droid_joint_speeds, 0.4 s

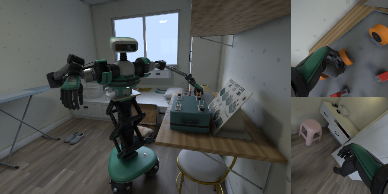R joints 132 98 -105 115 -114 87 -131, 423 -490 1116, 1 1 -100, 82 -57 0, 42, tips 15 18 125, 21 75 125, 4 76 125, -12 76 122, -28 78 109. L joints 90 107 -107 93 73 -34 28, 360 656 884, 0 0 -100, -85 -52 0, 18, tips 15 -28 125, 23 -60 125, 6 -62 125, -10 -40 61, -21 -39 55. Torso joints 283. Base. Camera 1103 -626 1336, -75 59 -30, 63 78 -4

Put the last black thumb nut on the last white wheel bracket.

[0.00, 0.00, 0.00, 0.00, 0.00, 0.00, 0.00, 0.56, 0.000, 0.000, 0.000, 0.000, 0.000, 0.000, 0.000, 0.000, 0.000, 0.000, 0.000, 0.000, 0.000, 0.000, 0.000, 0.03, 0.11, 0.26, 0.11, 0.08, -0.27, -0.13, 0.96, 0.000, 0.000, 0.000, 0.000, 0.000, 0.000, 0.000, 0.000, 0.000, 0.000, -0.001, -0.004, 0.000, -0.003, -0.006, 0.000, 0.000, 0.000, 0.000]
